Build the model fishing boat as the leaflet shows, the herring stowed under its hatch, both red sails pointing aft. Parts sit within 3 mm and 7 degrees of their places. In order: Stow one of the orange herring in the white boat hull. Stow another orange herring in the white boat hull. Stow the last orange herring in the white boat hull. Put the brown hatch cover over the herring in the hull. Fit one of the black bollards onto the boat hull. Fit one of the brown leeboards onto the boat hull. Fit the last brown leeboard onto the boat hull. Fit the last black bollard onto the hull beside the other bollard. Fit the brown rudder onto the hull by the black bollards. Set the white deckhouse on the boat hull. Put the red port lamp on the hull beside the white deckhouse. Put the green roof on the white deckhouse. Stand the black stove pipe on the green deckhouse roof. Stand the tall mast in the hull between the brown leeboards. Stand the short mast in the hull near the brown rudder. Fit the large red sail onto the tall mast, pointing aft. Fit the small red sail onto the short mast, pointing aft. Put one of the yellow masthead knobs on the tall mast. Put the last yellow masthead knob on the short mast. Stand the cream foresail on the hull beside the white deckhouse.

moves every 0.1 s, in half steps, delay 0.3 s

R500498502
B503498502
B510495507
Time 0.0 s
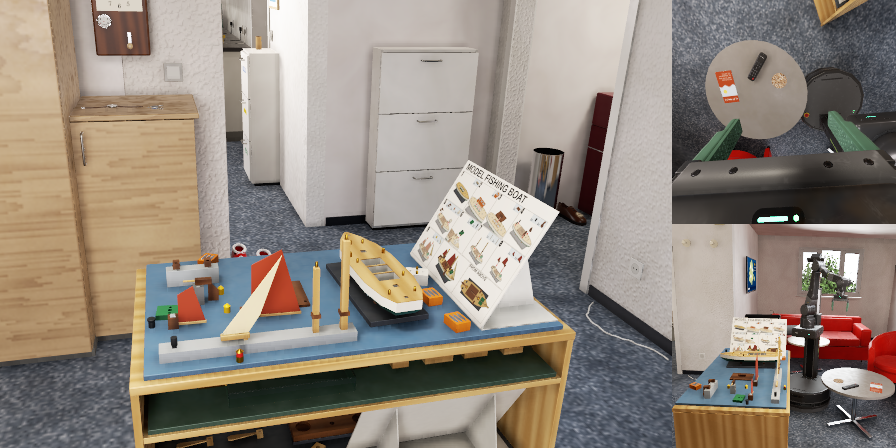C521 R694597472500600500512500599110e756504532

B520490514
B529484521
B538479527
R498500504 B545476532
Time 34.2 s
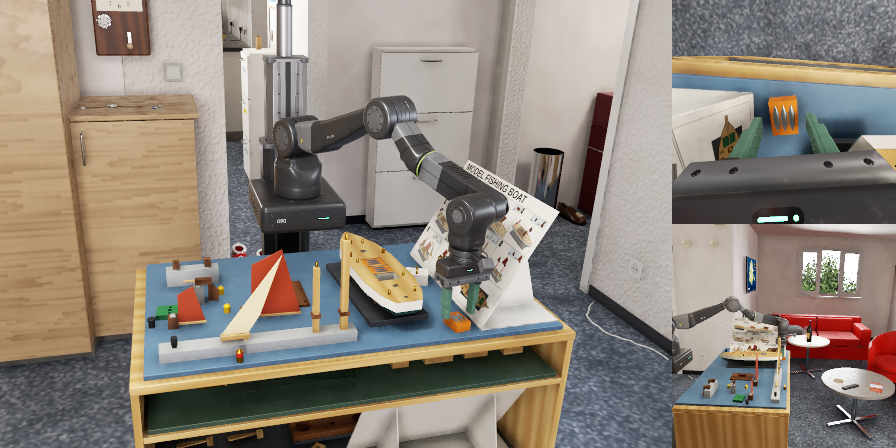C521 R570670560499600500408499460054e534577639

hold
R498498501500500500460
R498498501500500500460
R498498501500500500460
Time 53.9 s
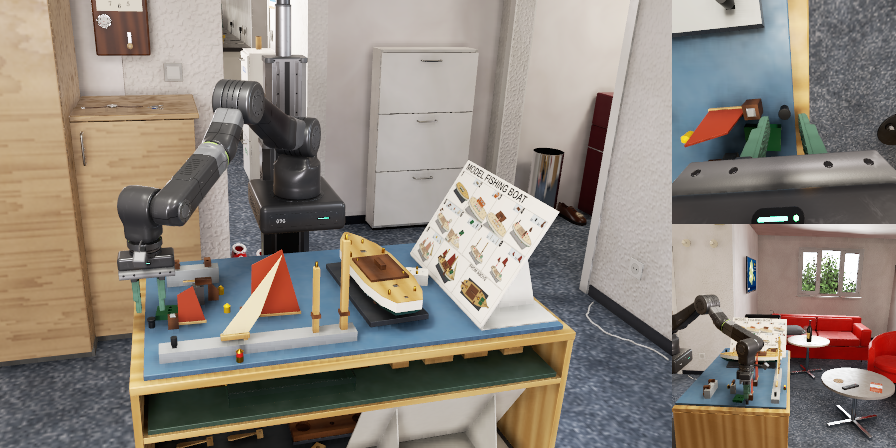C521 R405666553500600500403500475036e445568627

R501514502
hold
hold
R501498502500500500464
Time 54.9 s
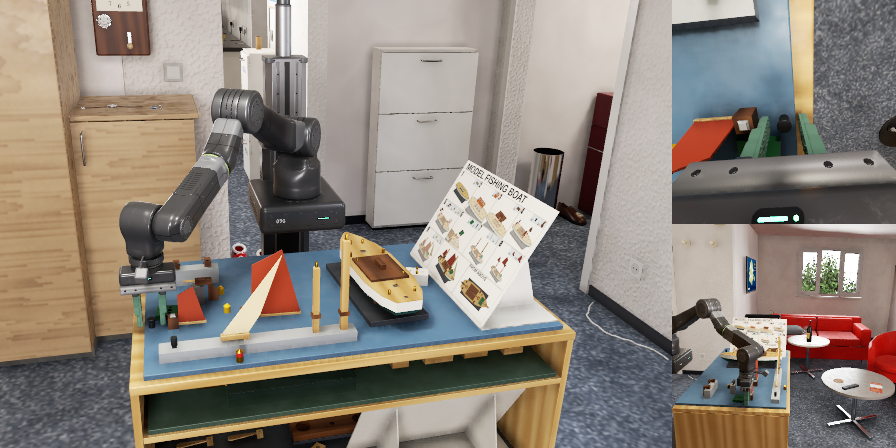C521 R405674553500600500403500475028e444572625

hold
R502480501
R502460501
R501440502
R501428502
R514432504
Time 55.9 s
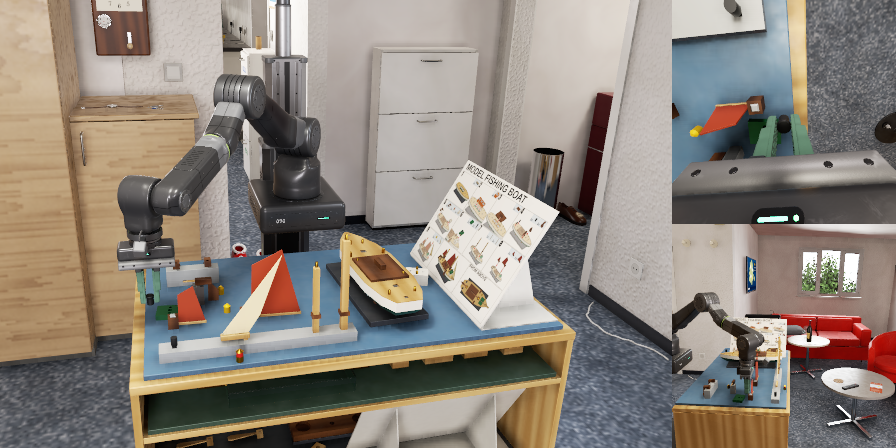C521 R406659553500600500403500475016e446564628

R616454508
R622458508501498498500
R624462508
R624464508500498500500
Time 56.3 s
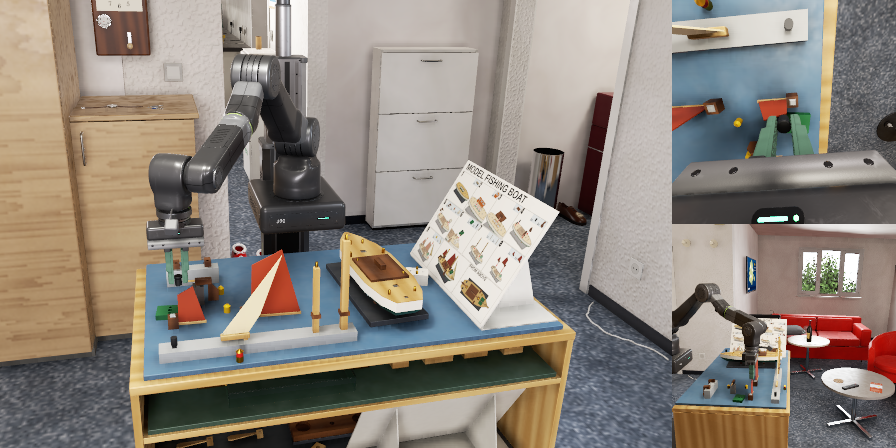C521 R424648553499600500403499474016e456552632

R624468508500498500500
R624472508500498500500
R626474509
R626476509501498498500
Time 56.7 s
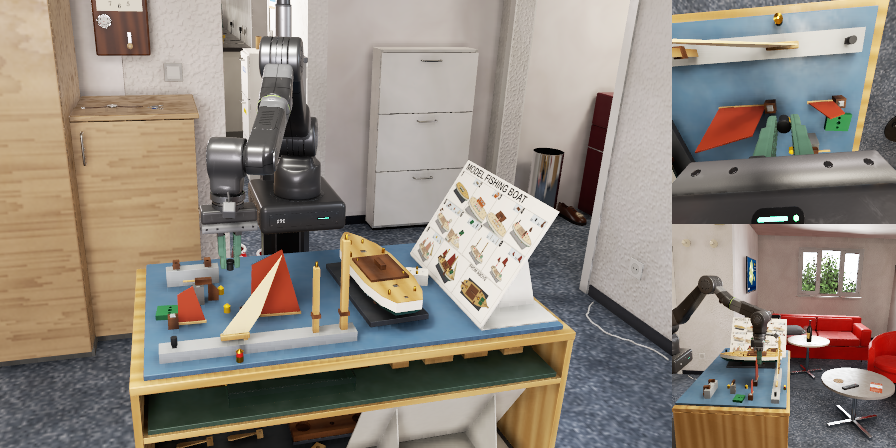C521 R451640555500600500404500473016e471543637

R626482509
R626488509500498500500
R626492509
R626502509500498500500
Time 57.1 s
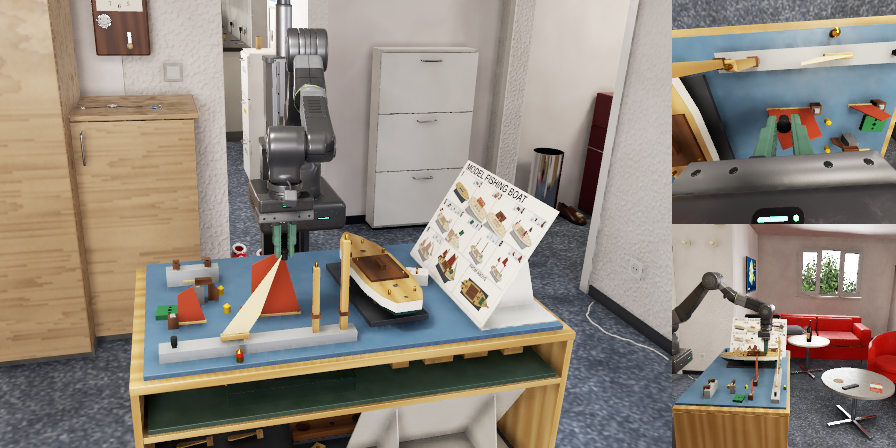C521 R479634556500600500404500471016e485539641

R624512508501498498500
R618528507499498498500
R604544507
R571558506500498500500
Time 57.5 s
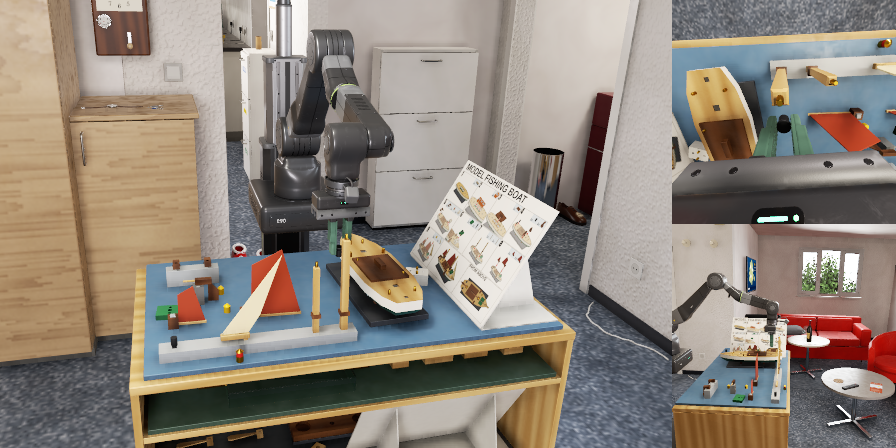C521 R508633558499600500405499470016e499540643

R538560504
R514550502
R502534501
R498516501
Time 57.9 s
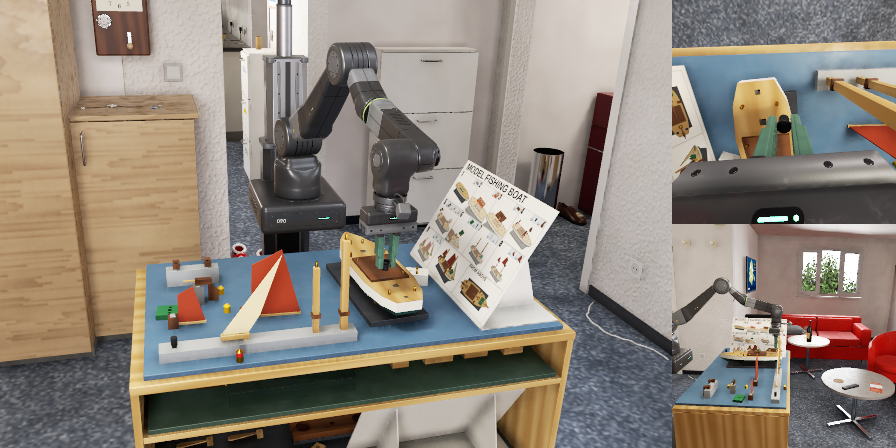C521 R530643559499600500405499469016e511547642

hold
hold
hold
hold
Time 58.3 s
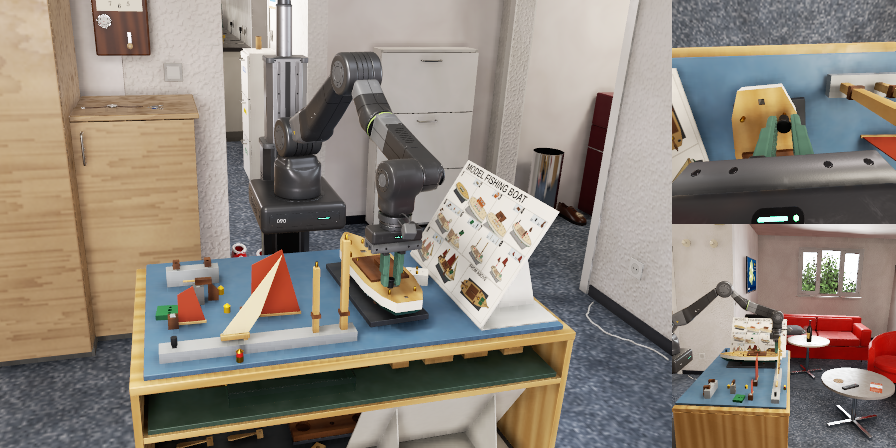C521 R532651559499600500405500469016e513551640

hold
R498498501
hold
R498498501
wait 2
R498500501498500499500
R499500504494500498500
R499502504492500500500
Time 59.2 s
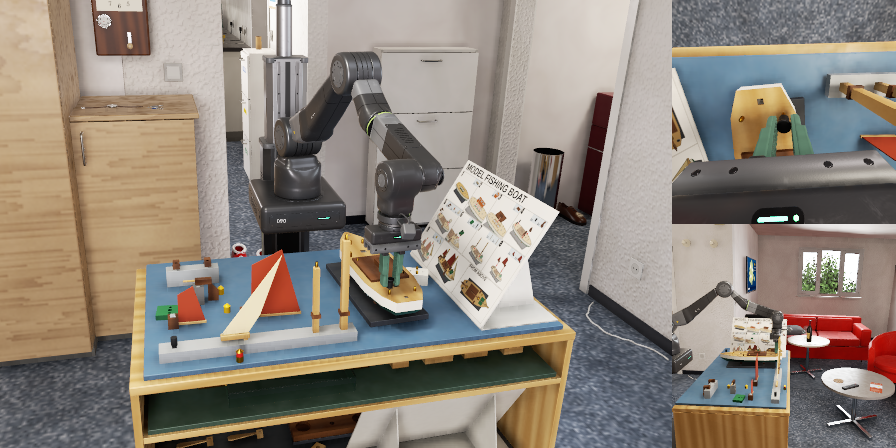C521 R532651559499600500405500469016e512551640

R499506504
R499510502
R498510499
R498508501
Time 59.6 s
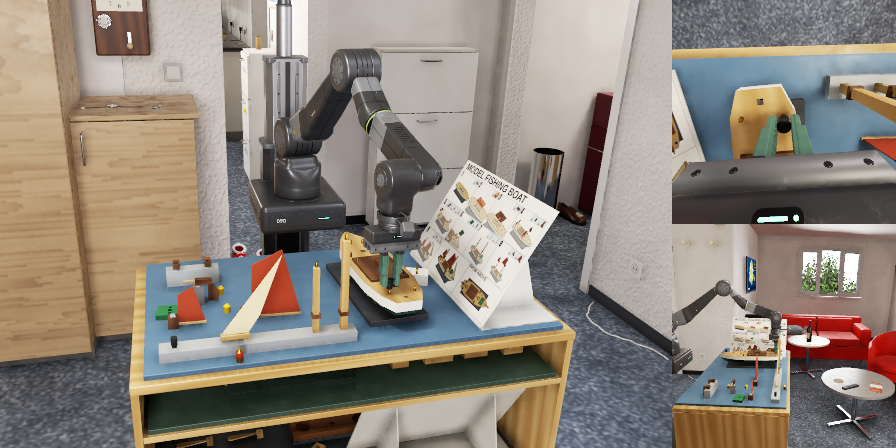C521 R532652559500600496405498469016e512550641

R498510501
R498508501
hold
hold
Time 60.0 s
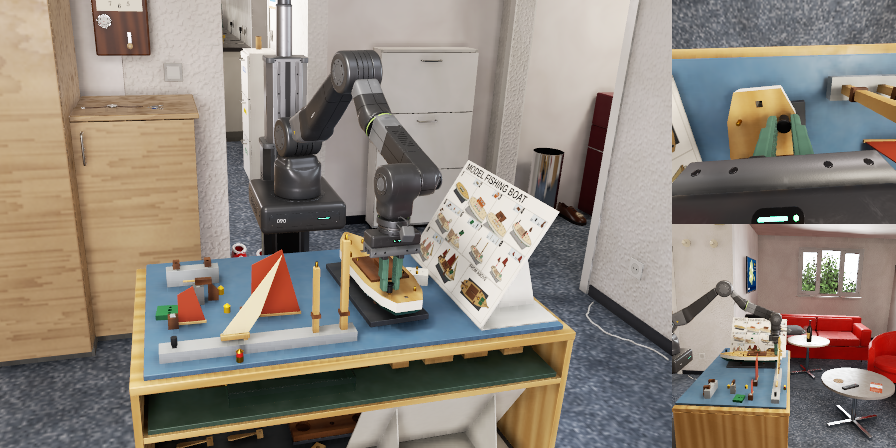C521 R532654559500600496405499469016e513550640

hold
R499498504500500500511
hold
hold
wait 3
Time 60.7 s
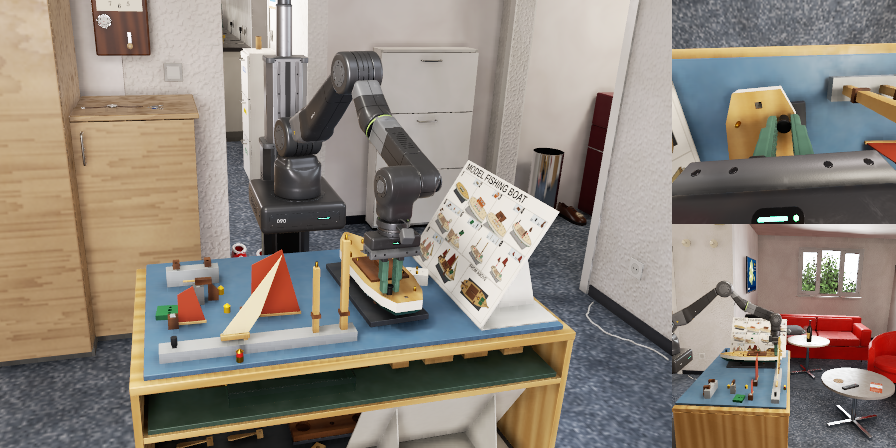C521 R532655559500600496405499469016e513551640

R498490499
R498474499
R493462504500500500507
R480458511
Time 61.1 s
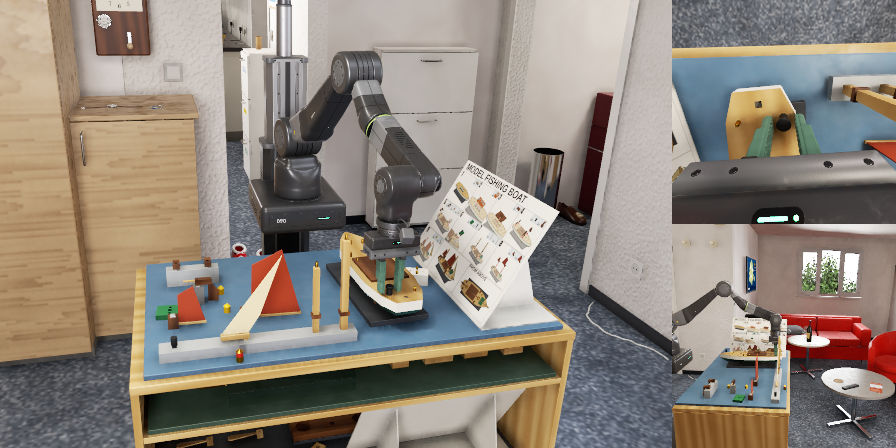C521 R532655559500600496405498469027e513551640

R454462519
R424472529
R401478538502502501500
R387484542
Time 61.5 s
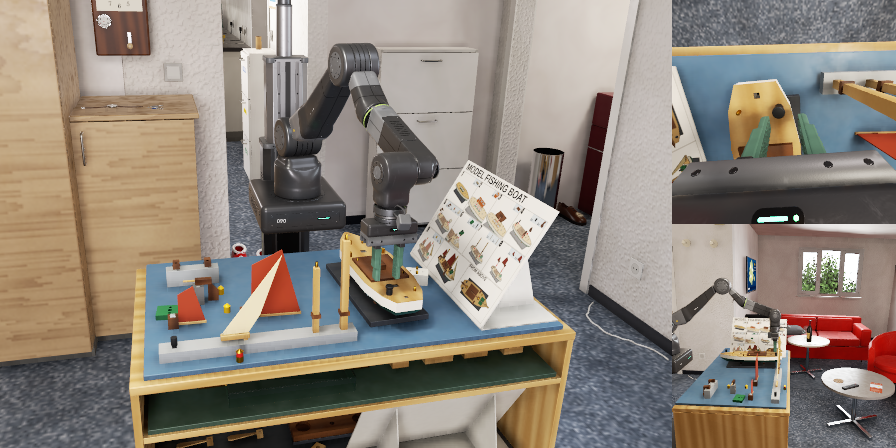C521 R529647560500600496405498469034e511547642

R380490545500502500500
R380492547502502501500
R380494547502502501500
R380498545
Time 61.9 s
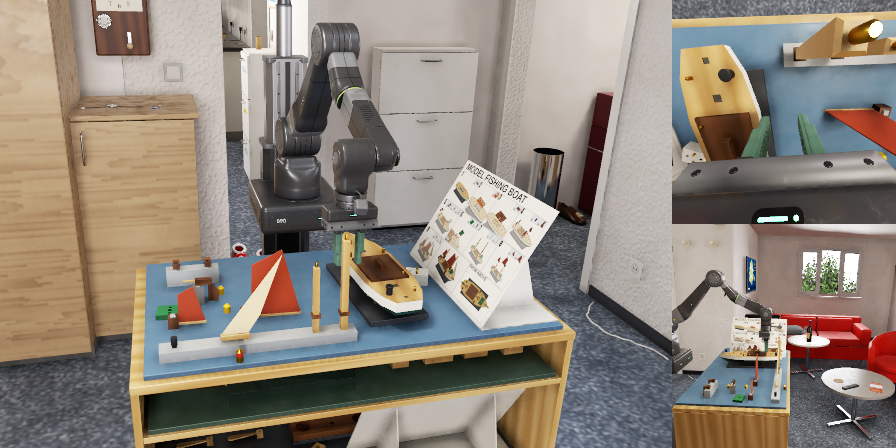C521 R509643567500600497405499470034e500536647

R380500545502502501500
R380502547502502501500
R380504547502502501500
R382506547
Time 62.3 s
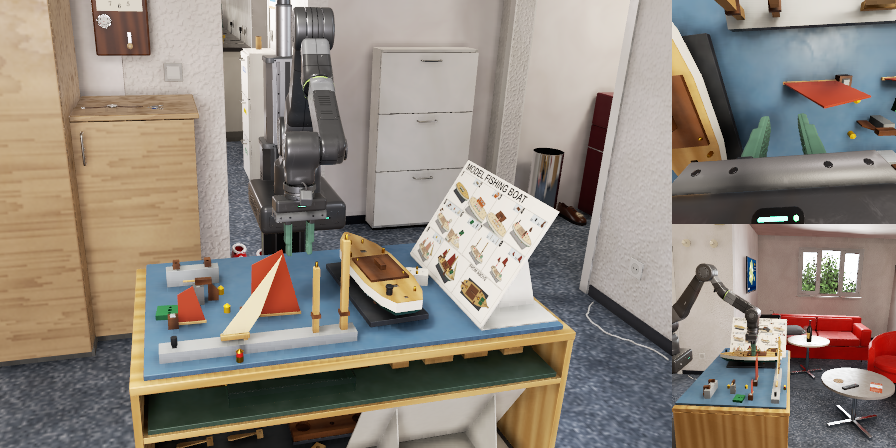C521 R483642577500600497404499471034e486527653

R382508545
R382508545502502501500
R382512545
R382516547501502502500
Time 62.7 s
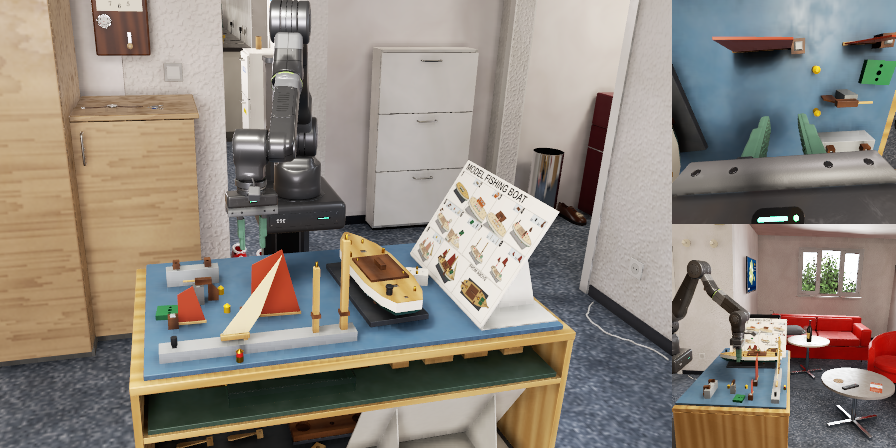C521 R456644587500600499404500472034e473524656

R386518546
R394520542500502500500
R410524534500502500500
R433528528
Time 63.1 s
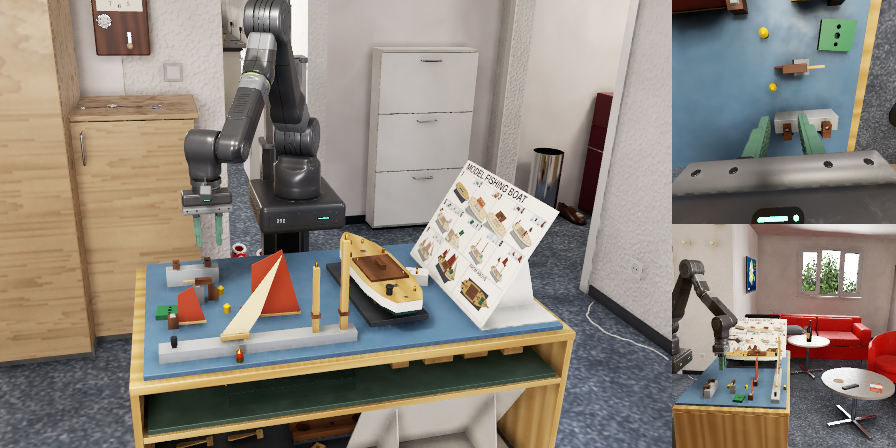C521 R429647597500600499404500473034e459524657

R460530518
R483530508
R495522503
R501508502
